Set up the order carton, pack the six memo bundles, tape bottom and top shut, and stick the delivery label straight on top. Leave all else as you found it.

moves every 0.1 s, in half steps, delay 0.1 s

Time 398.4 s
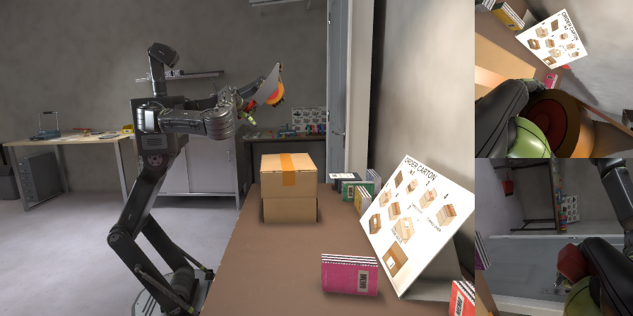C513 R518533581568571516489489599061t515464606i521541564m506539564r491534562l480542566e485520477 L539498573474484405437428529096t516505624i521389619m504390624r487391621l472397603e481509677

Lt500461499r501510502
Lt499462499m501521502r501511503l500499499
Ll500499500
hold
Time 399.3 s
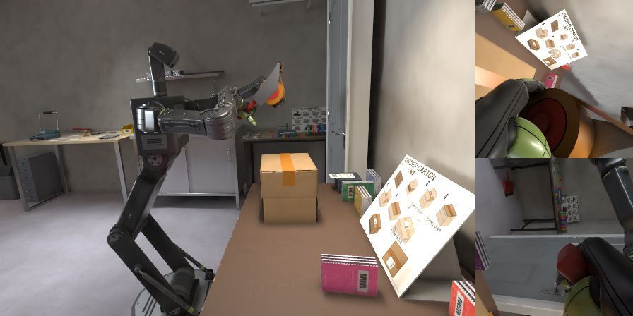C513 R518533581568571516489489599061t515464606i521540565m506539565r491533563l480541567e485520478 L539498573474484405436428529096t516504624i521387619m504389624r487391621l472395602e481509677

Ri500500517m499505516r499505516l497503514 Lt497462499i499517505m501523502r503512503
R496496499500500500500i500521551m498541552r497539553l493522539
Ri501571546m499589539r497595539l495572524
Ri500583525m499583523r496587524l493579502
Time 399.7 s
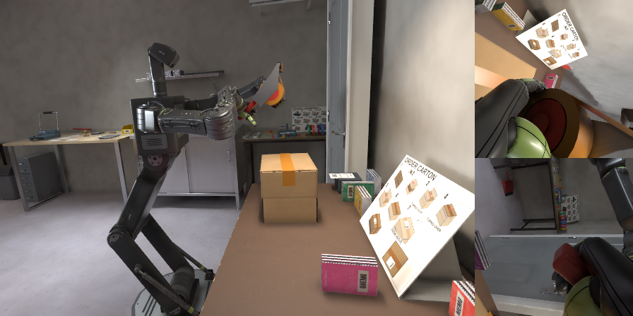C513 R518532581569571516489489599070t515464606i521545601m505553603r489547601l477550596e485520478 L539498573474484405437428529096t515504624i521387619m503389624r487391620l472394601e481510677

Ri500560499m500549497r500561491l493557482
Ri500526490m500515494r501516491l499518488
R490494497i500513494m500507498r501507496l499506493
R480482497m500507497r500504498l500504496 Lt497463499r503513503l500501500
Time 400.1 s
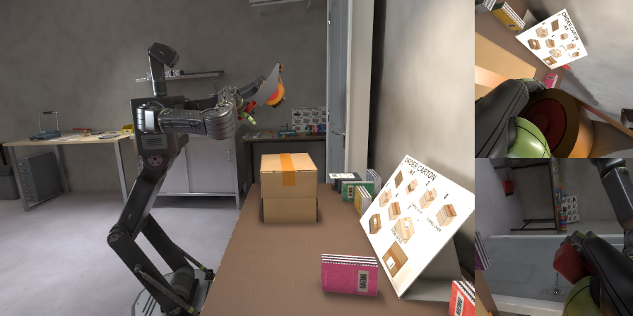C513 R518532581569571516489489599096t515464606i521621611m504625611r488627606l469621588e485520478 L539498573474484405437428529096t515504624i521387619m503389624r487391620l472394601e481509677

R470468500i500506497
R461460507
R452452513i500501499r500501499
R445442519
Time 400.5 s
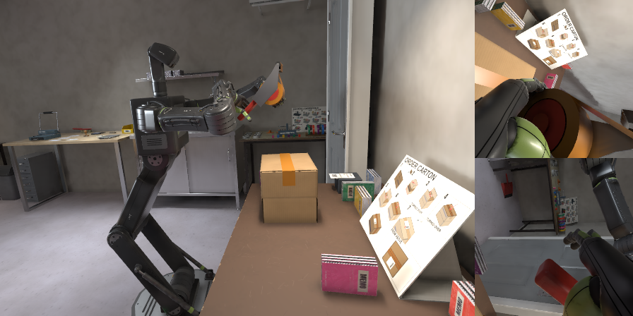C513 R511526582569571516489489599096t515464606i521629607m504630608r487630605l469625584e486516479 L539498573474484405437428529096t514504624i521387619m503388624r487390620l472395601e481509677

R447440507501496504500
R461444478505494509500
R476460466507494509500
R487480478
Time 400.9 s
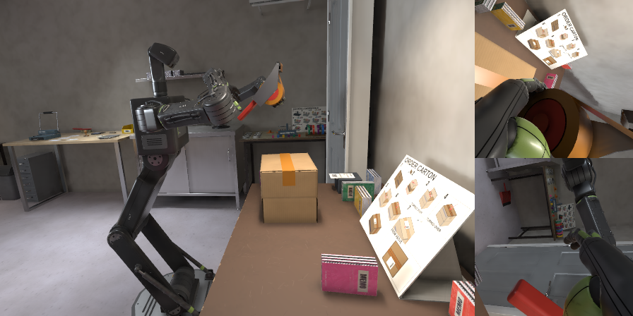C513 R502514581565573519487486598096t515464606i521629607m504630608r487631604l469625584e486507480 L539498574474484405437428529096t514504624i521387619m503388624r487390620l472395601e481509677

R495494493 Lt498464499i498517504m502524502r503514503
hold
hold
hold
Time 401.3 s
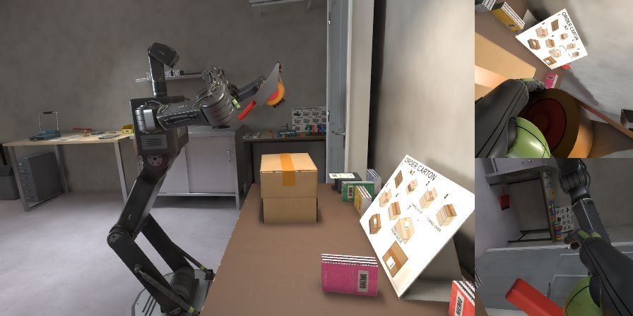C513 R501513580564574521486485598096t515464606i521629607m504630608r487631604l469625584e485507477 L539498573474484405437428529096t514504624i521388618m504388624r487390620l472395601e481509677

R496498497
R495498495 L494494497
hold
hold
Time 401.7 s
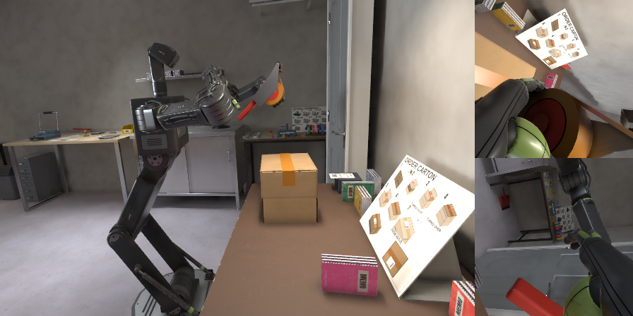C513 R501513580564574521486485598096t515464606i521629607m504630608r487631604l469625584e485507477 L539498573474484405437428529096t514504624i521388618m504388624r487390620l472395601e481509677

Lt499465499i497516505m502525502r503515504
hold
R497498495500502502500
R498498471507510511500
R497496447514520518500
R497496433517524521500e456516439
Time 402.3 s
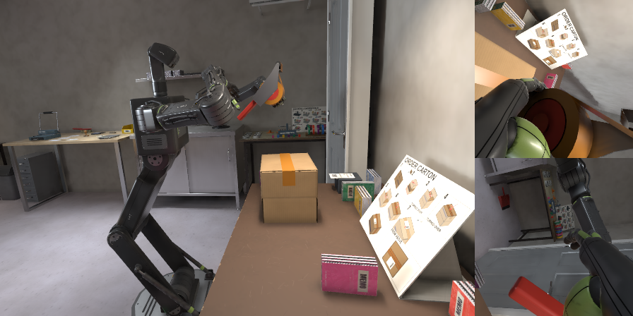C513 R501513577562576520489483598096t515464606i521629607m504630608r487631604l469625584e483508475 L539498574474484405437428529096t514504624i521387618m504388624r487390620l472395601e481509677

R497496431517526523500e450514439 Le500492500
R497496433517526523500 Lt498466500r504516504
R497496437517524523500 L498494502500500498500
R501500436517524523500 L497506508502508488500
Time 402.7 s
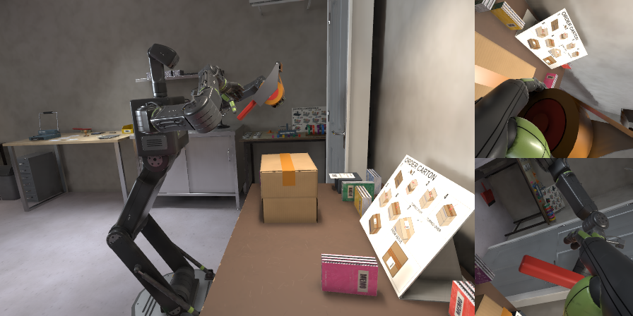C513 R500512564554582520509471595096t515464606i521629607m504630608r487631604l469625584e473511462 L539497573474484405437428529096t514504624i521387618m504388624r487390620l472395601e481508677

R507498434517526523500 L496510514501518478500
R511500435517526523500 L496514516502524472500
R515502433515524522500 L496514514504524472500
R522502432515524522500 L494512513504522472500
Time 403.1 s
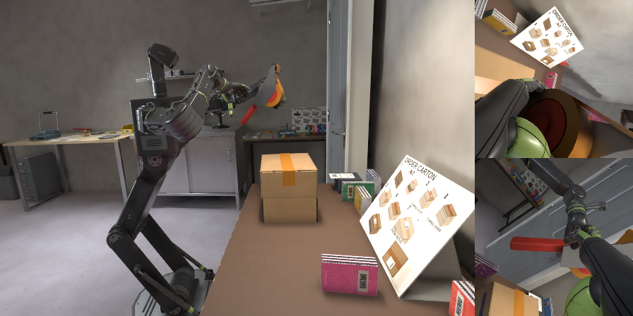C513 R501513550543587522532462587096t515464606i521629607m504630608r487631604l469625584e460515451 L538500575464489407432436534096t514504624i521388618m504389624r487391620l472395601e482513676

R528504431517526523500 L494512515502522470500t499465499r504517504
R532506430517526521500 L494512515502522472500
R538508429515526520500 L494512513504524472500
R544508429515524522500 L494512515504524472500
